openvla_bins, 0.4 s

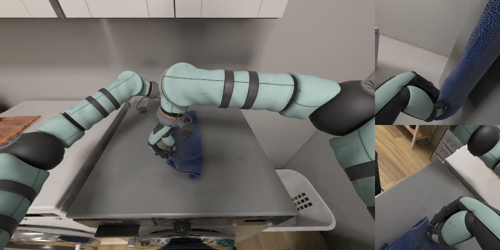R -52 84 364, 31 74 59, -95 24 20, 4, tips 14 33 103, 18 49 105, 3 50 104. L -49 -92 562, 24 35 90, -95 29 14, 2, tips 13 -35 103, 17 -49 105, 4 -49 105. Base. Head 0 24. Camera 469, 0 -75 -66

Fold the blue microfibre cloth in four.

104 143 140 135 133 118 0 128 128 128 128 128 128 128 128 128 103 143 140 123 135 122 0 128 128 128 128 128 128 128 128 128 128 128 128 128 128
